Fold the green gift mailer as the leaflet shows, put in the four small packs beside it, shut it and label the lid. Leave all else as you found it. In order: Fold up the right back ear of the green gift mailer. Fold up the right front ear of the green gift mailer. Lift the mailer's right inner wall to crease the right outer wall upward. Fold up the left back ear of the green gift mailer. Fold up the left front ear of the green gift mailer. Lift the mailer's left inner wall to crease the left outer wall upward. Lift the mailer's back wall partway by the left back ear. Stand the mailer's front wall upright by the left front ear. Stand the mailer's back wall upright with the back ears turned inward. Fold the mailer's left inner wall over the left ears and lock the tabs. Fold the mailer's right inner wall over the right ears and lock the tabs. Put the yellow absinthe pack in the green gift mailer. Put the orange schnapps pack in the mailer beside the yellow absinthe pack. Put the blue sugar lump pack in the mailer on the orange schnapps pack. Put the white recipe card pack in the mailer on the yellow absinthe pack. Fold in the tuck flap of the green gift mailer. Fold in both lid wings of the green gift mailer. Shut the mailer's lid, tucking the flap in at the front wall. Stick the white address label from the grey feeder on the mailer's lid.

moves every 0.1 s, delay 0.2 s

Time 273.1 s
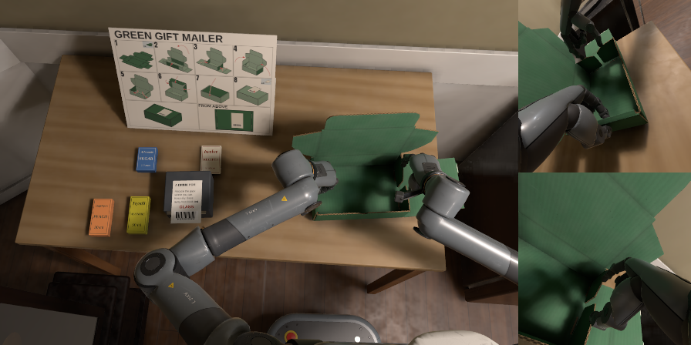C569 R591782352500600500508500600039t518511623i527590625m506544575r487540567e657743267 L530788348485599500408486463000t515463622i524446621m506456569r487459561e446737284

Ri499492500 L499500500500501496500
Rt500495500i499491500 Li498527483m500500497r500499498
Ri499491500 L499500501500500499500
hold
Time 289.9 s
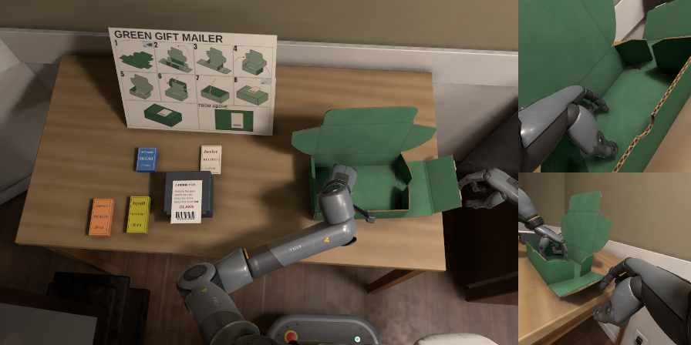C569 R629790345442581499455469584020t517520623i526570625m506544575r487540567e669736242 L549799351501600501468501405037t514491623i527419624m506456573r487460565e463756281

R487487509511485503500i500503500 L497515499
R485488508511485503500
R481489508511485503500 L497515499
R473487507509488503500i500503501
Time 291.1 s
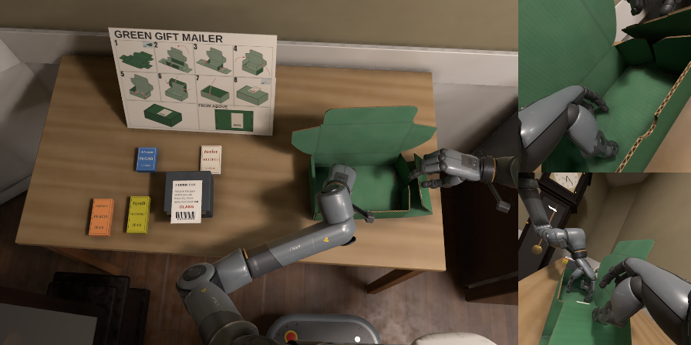C569 R594776350433574498429437532023t517518624i526573625m506544575r487540567e656748261 L549799351501600501469501405037t515491623i527419624m506456573r487460565e463756280

R492516502504495486500
R494512501502497484500t498499500
R495507501502498483500t498499500
R496506501501499483500t498498500
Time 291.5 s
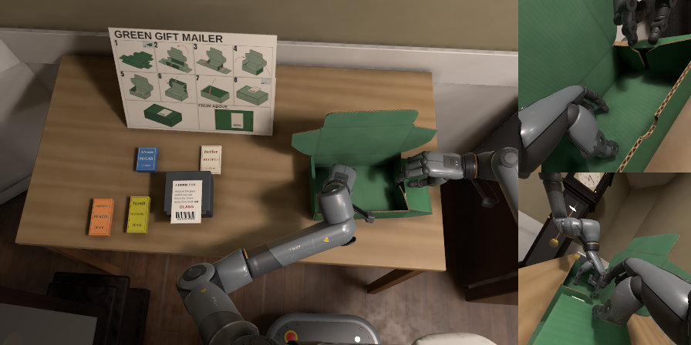C569 R589783351442581498420443517019t518522624i526572625m506544575r487540567e653749266 L549799351501600501468501405037t515491623i527419624m506456573r487460565e463756280

R496505502501500483500e509485507
R496505503500502483500t499498500
R496505503499504482500
R496505503499506483500
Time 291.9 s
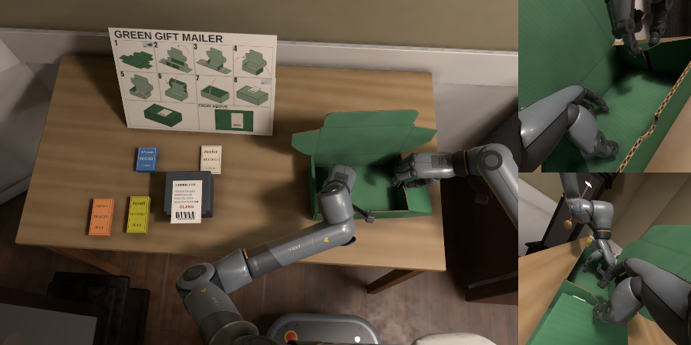C569 R588786351464593498408465515021t517521623i526572625m506544575r487540567e656743269 L549799351501600501468501405037t515491623i527419624m506456573r487460565e463756281

R496505503500507483500
R497506503500507483500t500499500
R497506503500506482500
R497506503501505482500
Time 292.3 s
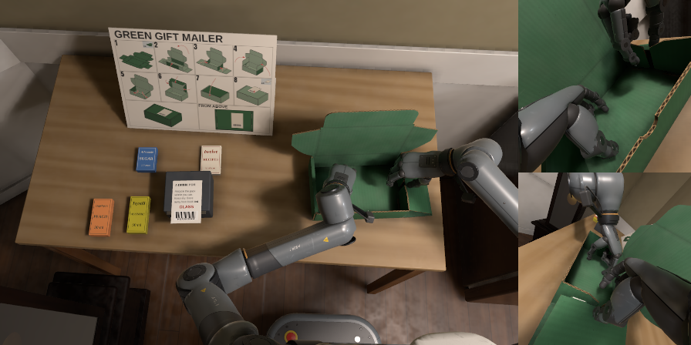C569 R587787352489599499403490522022t516520623i526572625m506544575r487540567e658738272 L549799351501600501468501405037t515491623i527419624m506456573r487460565e463756281

R497506502501503483500
R498504502501501489500
hold
R500502502t501501500
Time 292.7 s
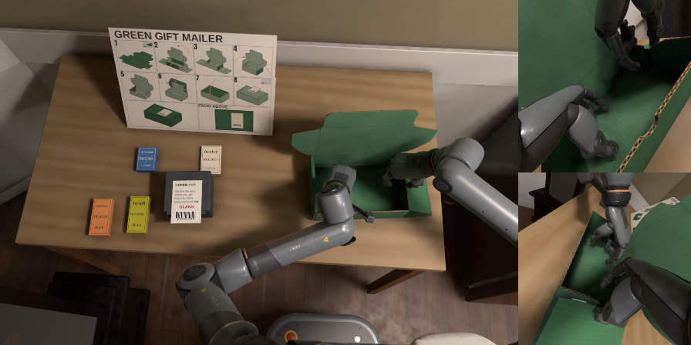C569 R587789352516599500406515530022t516519623i526572625m506544575r487540567e656736277 L549799351501600501468501405037t515491623i527419624m506456573r487460565e463756281

hold
R500499502t501500500i500498500
R500488502i500496500
R501475502500501501500
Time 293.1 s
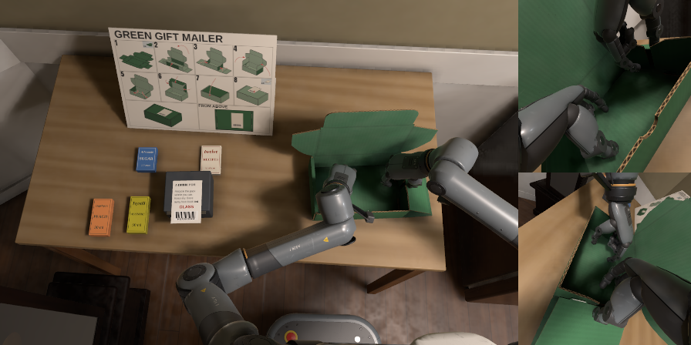C569 R587789352519598501406518530022t516519623i526572625m506544575r487540567e656736278 L549799351501600501468501405037t515491623i527419624m506456573r487460565e463756281

R503471502503505503500i499496500
R506475502507511505500i499496500
R508483501510516508500i500496500
R509490502512518510500i500496500
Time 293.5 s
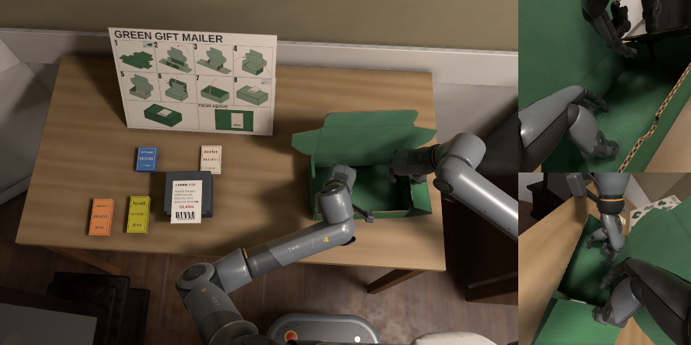C569 R587780353517598502407516533021t517519623i525568625m506544575r487540567e658733277 L549799351501600501468501405037t515491623i527419624m506456573r487460565e463756281

R510495502512519510500i500496500
R510497502513520510500i500496500
R509498502513520510500i500495500
R509499502513519510500i500495500
